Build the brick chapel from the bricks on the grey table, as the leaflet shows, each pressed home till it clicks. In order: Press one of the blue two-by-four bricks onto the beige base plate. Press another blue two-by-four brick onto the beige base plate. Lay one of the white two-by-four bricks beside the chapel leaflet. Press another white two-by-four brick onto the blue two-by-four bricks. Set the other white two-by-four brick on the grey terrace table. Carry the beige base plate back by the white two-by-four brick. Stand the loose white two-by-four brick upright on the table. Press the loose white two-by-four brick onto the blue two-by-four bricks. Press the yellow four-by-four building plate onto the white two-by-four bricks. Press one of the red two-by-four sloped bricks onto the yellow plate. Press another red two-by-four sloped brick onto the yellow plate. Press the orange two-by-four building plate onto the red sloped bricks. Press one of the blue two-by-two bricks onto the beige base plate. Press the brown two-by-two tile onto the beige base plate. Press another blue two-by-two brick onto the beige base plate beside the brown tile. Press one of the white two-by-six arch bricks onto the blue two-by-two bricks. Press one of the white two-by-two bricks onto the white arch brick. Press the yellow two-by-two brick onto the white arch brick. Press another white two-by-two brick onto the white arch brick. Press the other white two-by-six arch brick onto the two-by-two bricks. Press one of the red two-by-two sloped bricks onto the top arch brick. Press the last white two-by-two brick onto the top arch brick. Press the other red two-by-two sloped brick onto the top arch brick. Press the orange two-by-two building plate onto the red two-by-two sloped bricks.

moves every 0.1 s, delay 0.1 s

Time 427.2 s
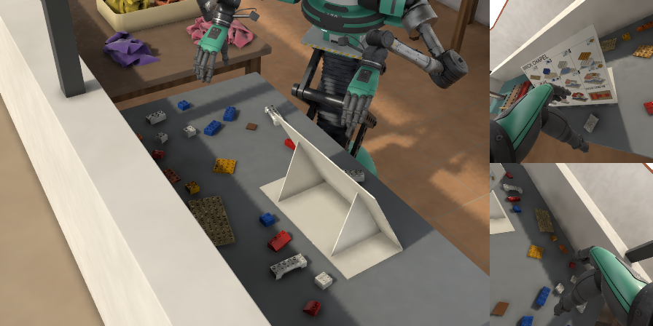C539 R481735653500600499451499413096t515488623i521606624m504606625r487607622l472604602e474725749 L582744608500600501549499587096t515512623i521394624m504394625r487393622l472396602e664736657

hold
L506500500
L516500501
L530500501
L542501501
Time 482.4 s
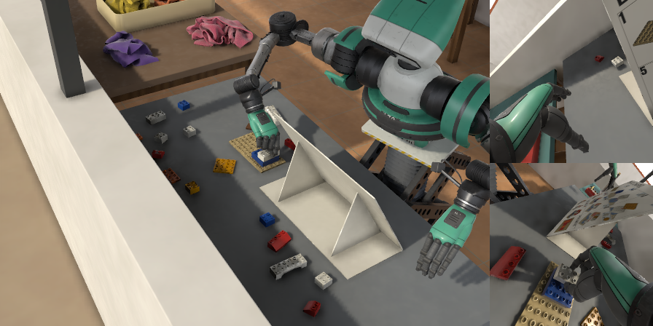C539 R522786617500600497554498416012t513530623i515570625m507545563r490543556l478542551e536729713 L616762485501600500572499570096t515512623i521394624m504394625r487393622l472396602e703755526

R503508499
R502512500
R501515500
R501518500t507541479i508457479
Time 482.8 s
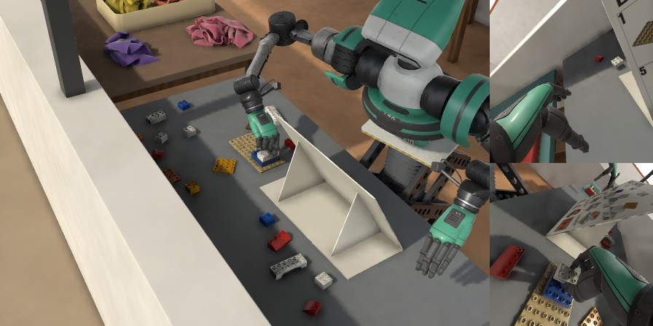C539 R522786616500600497554497416012t513530623i515569624m507545563r490543556l478542551e536729713 L616762485501600500572499570096t515512623i521394624m504394625r487393622l472396602e703755526

hold
hold
R501513501
hold
R501512501
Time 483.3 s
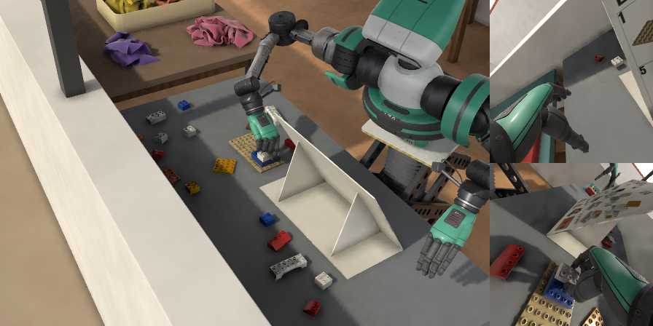C539 R522788616499600497554497416012t513530623i515569624m507545563r490543556l478542551e536729713 L616762485501600500572499570096t515512623i521394624m504394625r487393622l472396602e703755526

R500506500e501504500
R500501500500500500500
R500499499
R500498500
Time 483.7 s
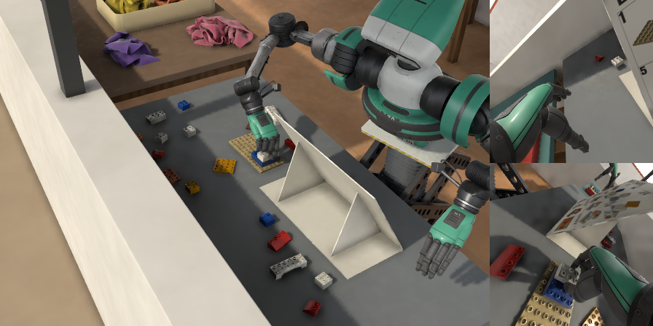C539 R522787616500600496554497416012t513530623i515569624m507545563r490543556l478542551e536730713 L616763485501600500572499570096t515512623i521394624m504394625r487393622l472396602e703755526

R500498502499501500500
R500498503499503500500
R500499502
R500500501
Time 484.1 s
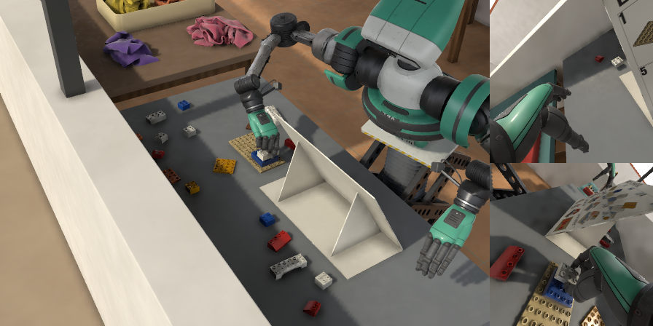C539 R522786617499600496552497415012t513530623i515569624m507545563r490543556l478542551e538730714 L616762485501600500572499570096t515512623i521394624m504394625r487393622l472396602e703755526

R500501500500501500500
hold
hold
R500503501
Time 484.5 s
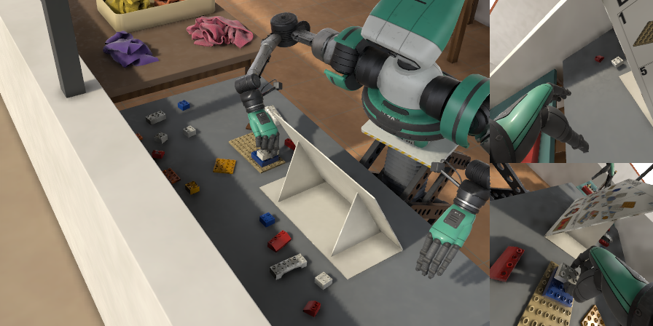C539 R522786617499600496551497414012t513530623i515569624m507545563r490543556l478542551e538731715 L616762485501600500572499570096t515512623i521394624m504394625r487393622l472396602e703755526

R500505501499499500500
R499504502
R498502502
R498502500
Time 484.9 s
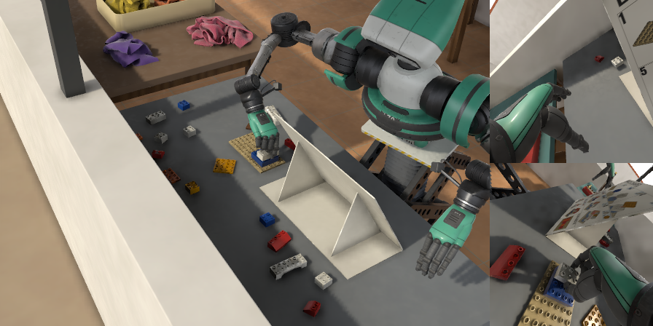C539 R521787617499600495552496414012t513530623i515570624m507545563r490543556l478542551e538731715 L616762485501600500572499570096t515512623i521394624m504394625r487393622l472396602e703755526

R499502497
R501502496
R504502498
R504501503
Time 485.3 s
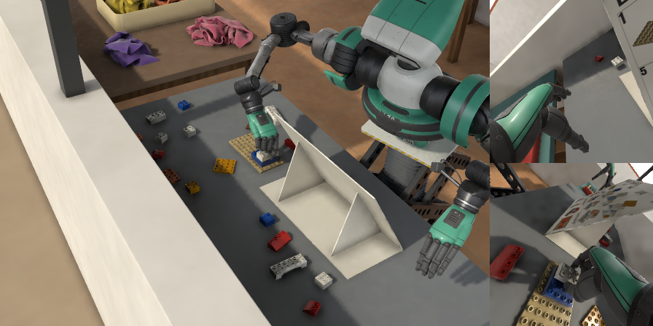C539 R521787616499600495552496414012t513530623i515570624m507545563r490543556l478542551e538730714 L616762485501600500572499570096t515512623i521394624m504394625r487393622l472396602e703755526

R501501506
R497501504
R494501500
R497501497
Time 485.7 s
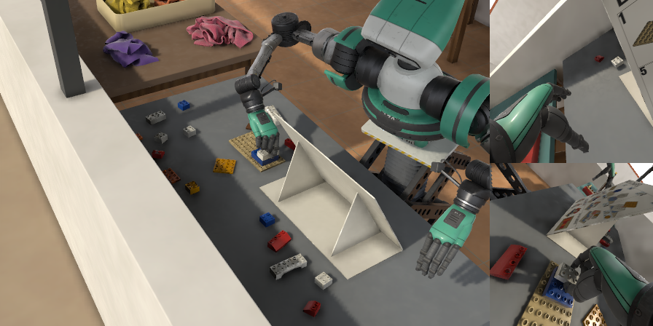C539 R521787618499600495552496414012t513530623i515570624m507545563r490543556l478542551e539731715 L616762485501600500572499570096t515512623i521394624m504394625r487393622l472396602e703755526

R501501498i508456478
R503501499
hold
hold
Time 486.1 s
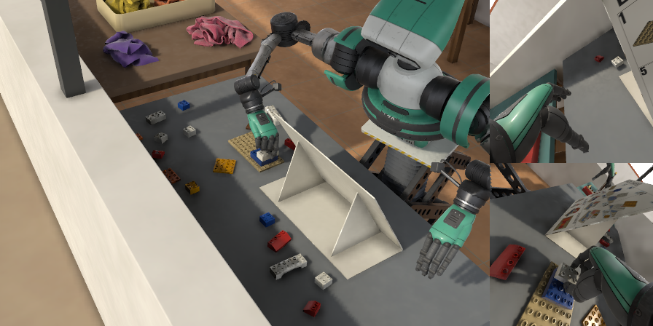C539 R521787617499600495552496414012t513530623i516570625m507545563r490543556l478542551e538730715 L616762485501600500572499570096t515512623i521394624m504394625r487393622l472396602e703755526

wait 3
R500499500
R500498500
R499498501500501499500
R498500503
R498501503500501499500
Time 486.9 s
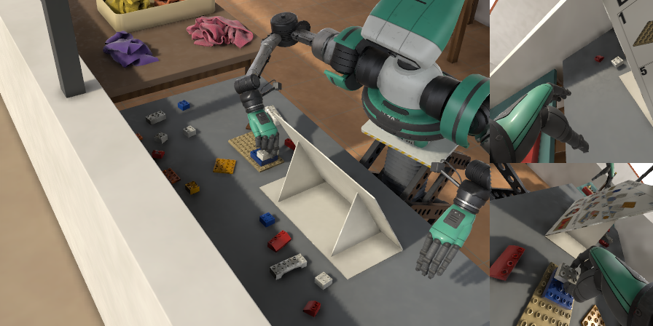C539 R521786617500600495551496414012t513530623i516570625m507545563r490543556l478542551e538730715 L616762485501600500572499570096t515512623i521394624m504394625r487393622l472396602e703755526

hold
hold
hold
R500503500499500500500
R499504500498501499500
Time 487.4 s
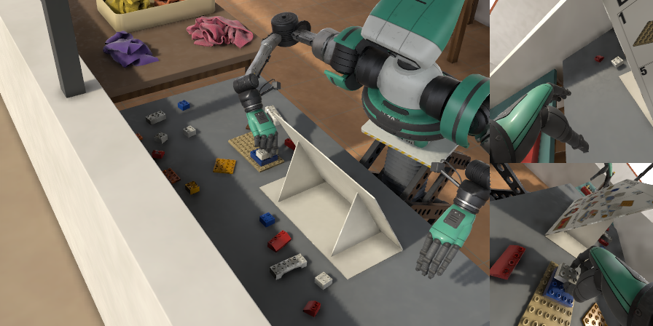C539 R521786618501600495550495414012t513530623i516570625m507545563r490543556l478542551e539731715 L616762485501600500572499570096t515512623i521394624m504394625r487393622l472396602e703755526

R498504501
R498504502
R498504499
R498504497
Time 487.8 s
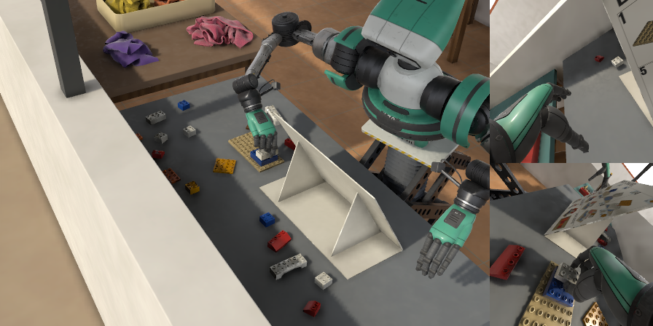C539 R520787618501600493550493413012t514531623i516570625m507545563r490543556l478542551e539731715 L616762485501600500572499570096t515512623i521394624m504394625r487393622l472396602e703755526

R501504497
R505502499t506539480i508455477
R505502503
R501502506
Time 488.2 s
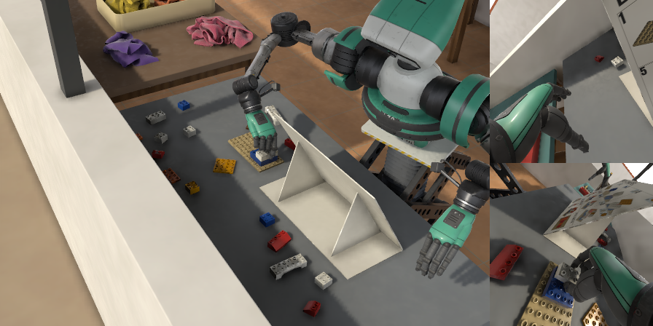C539 R521787617501600493550493413012t513531623i515570625m507545563r490543556l478542551e539730715 L616762485501600500572499570096t515512623i521394624m504394625r487393622l472396602e703755526

R497502504
R494502500
R497502498
R501503498
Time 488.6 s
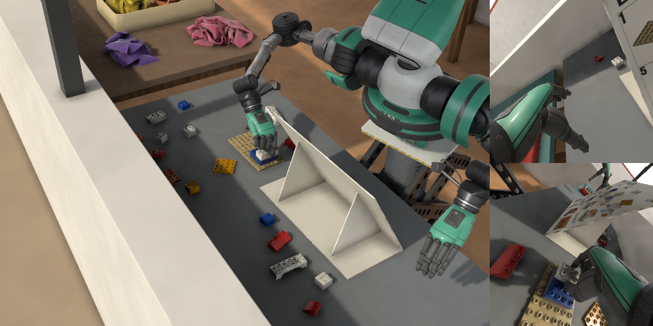C539 R520787618501600493550493413012t513531623i515570624m507545563r490543556l478542551e539731715 L616762485501600500572499570096t515512623i521394624m504394625r487393622l472396602e703755526

R503502499
hold
hold
hold
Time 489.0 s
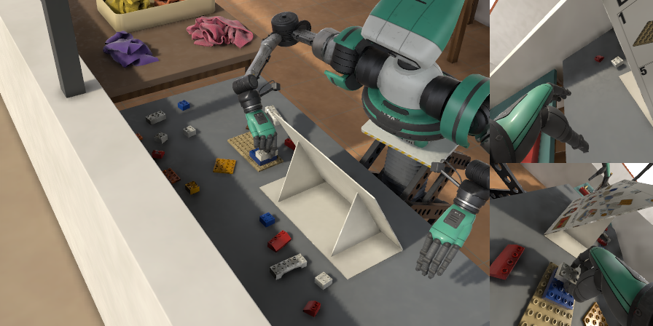C539 R520787617501600493550493413012t513531623i515570624m507545563r490543556l478542551e539730715 L616762485501600500572499570096t515512623i521394624m504394625r487393622l472396602e703755526

R500501500
R500500500
R500498499
R500497500
R499498502
R499501504499499500500
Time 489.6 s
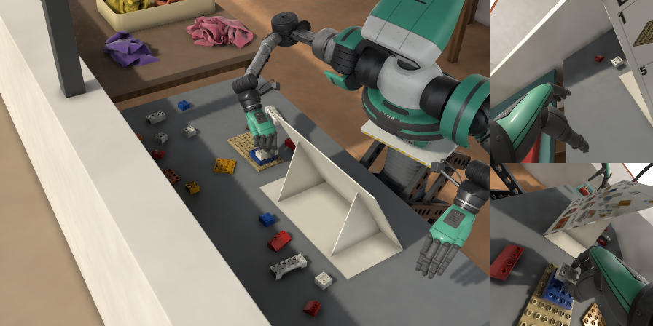C539 R520786617501600493550493413012t513531623i515570624m507545563r490543556l478542551e539730715 L616762485501600500572499570096t515512623i521394624m504394625r487393622l472396602e703755526

hold
R500501501
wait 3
R500503501501500500500
R499505501502499500500
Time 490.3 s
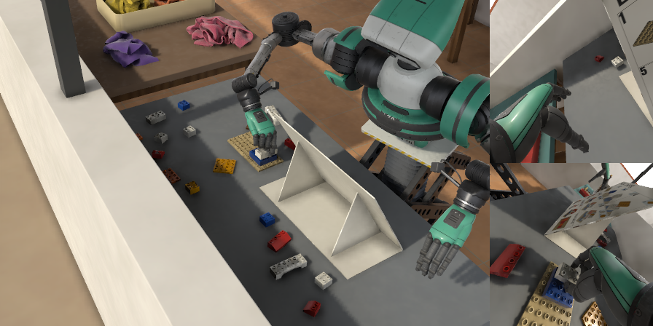C539 R520786618501600492550493414012t513531623i515570624m507545563r490543556l478542551e539731716 L616762485501600500572499570096t515512623i521394624m504394625r487393622l472396602e703755526

R499504502
R498502502
R498502500
R499502497
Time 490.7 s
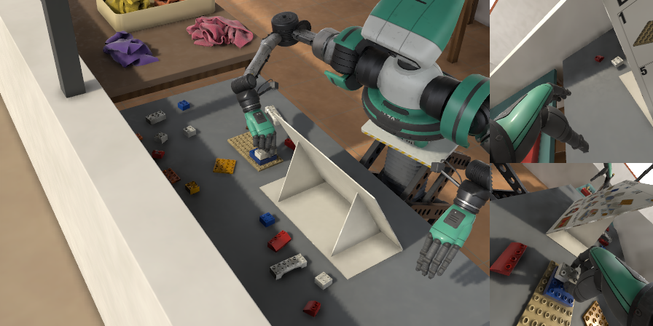C539 R520787619501600494551494414012t513531623i515570624m507545563r490543556l478542551e539730715 L616762485501600500572499570096t515512623i521394624m504394625r487393622l472396602e703755526

R502502497
R504502499
R504502503
R501502505e506505504
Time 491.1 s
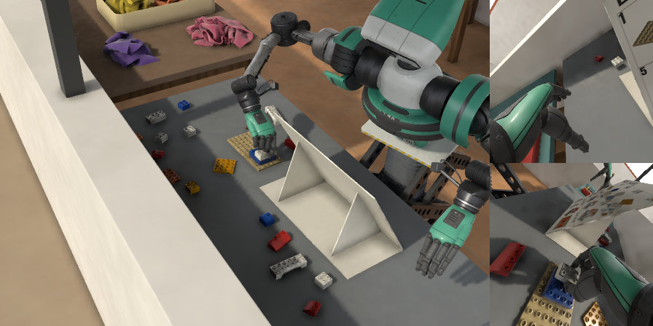C539 R520787618501600494551494414012t513531623i515570624m507545563r490543556l478542551e538730715 L616762485501600500572499570096t515512623i521394624m504394625r487393622l472396602e703755526

R497502504
R494502500
R497502498
R501502498
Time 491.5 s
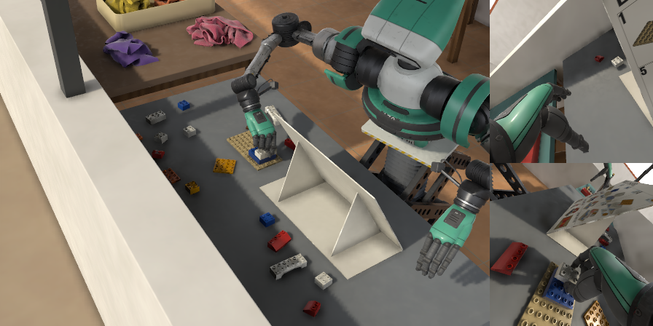C539 R519787619502600494551494414012t513531623i515570624m507545563r490543556l478542551e539731715 L616762485501600500572499570096t515512623i521394624m504394625r487393622l472396602e703755526

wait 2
R501502500
hold
Rt504530487i506464485
Rt501511497i502487497
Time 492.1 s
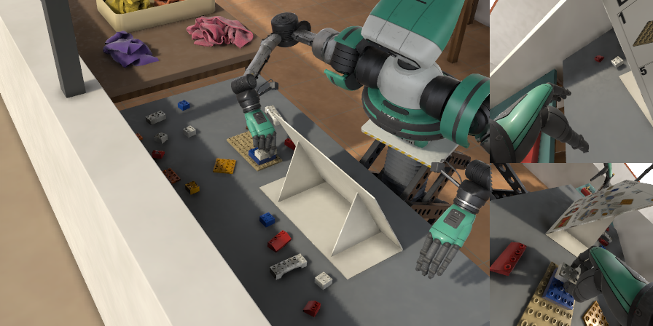C539 R520787618501600494551494414012t513531623i515570624m507545563r490543556l478542551e539731715 L616762485501600500572499570096t515512623i521394624m504394625r487393622l472396602e703755526

R500500500t500499500i500501500
Rt500499500i499502500
Rt500499500i499502500
Rt500499500i500502500
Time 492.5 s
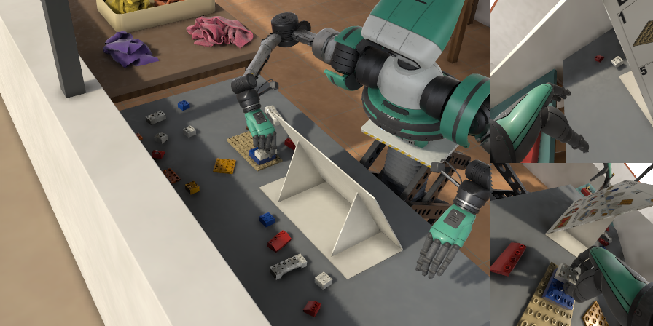C539 R520787618502600494551494414015t513528624i515572625m507545563r490543556l478542551e539731715 L616762485501600500572499570096t515512623i521394624m504394625r487393622l472396602e703755526

Rt500498500i500502500
hold
Ri500501500
R500500500i500498500
R500494500i500496500
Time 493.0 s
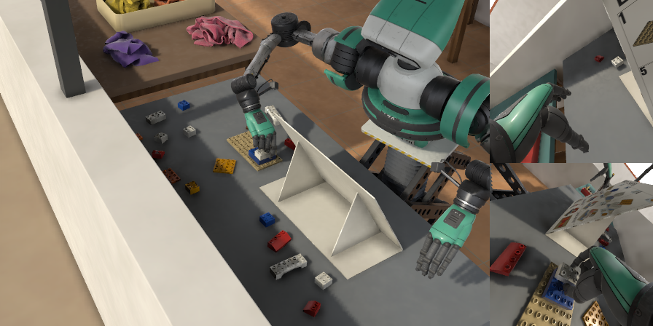C539 R520787618502600494551494414018t513527623i515575625m507545563r490543556l478542551e539731715 L616762485501600500572499570096t515512623i521394624m504394625r487393622l472396602e703755526

R500488500t502500501i500499501m499498511r500498510l501497509
R499485499503500501500t502502501i500497501
R498485498506500502500i500496501
R498490498505500501500t501504500i500494500
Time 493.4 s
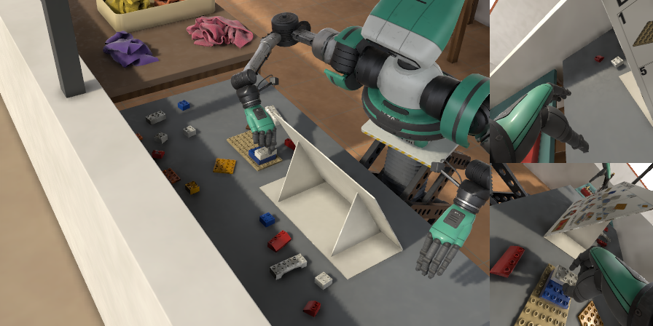C539 R519782618501600497551497414015t514527624i515572626m506543572r490541565l479538559e539731715 L616762485501600500572499570096t515512623i521394624m504394625r487393622l472396602e703755526

Rt500504500i500493499
Rt500504500i500492499m500501501
Rt500503500
Rt500504500
